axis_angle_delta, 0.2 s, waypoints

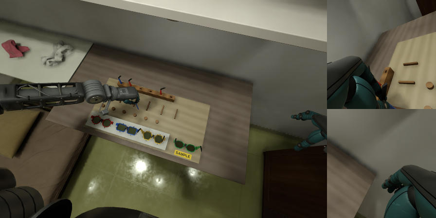R 449 -409 342, 0 0 -100, 100 0 0, 96, tips 15 -12 123, 21 106 124, 4 106 125, -13 107 122. L 445 244 176, 8 -7 -99, -64 76 -11, 0, tips 15 -39 124, 16 -55 125, 7 -45 65, -11 -42 57. Base. Head 17 69. Camera 213 17 821, 35 11 -93, 30 -96 0

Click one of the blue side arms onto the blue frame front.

right position: 0.0 0.0 0.0; thumb: 0.0 0.0 0.0
left position: -3.5 -1.0 -0.3; rotation: 0.00 0.00 -1.00 12.0; thumb: 0.1 -0.8 -0.2; index: 0.1 0.7 -0.3; middle: 0.0 0.0 0.0; ring: 0.0 0.0 0.1
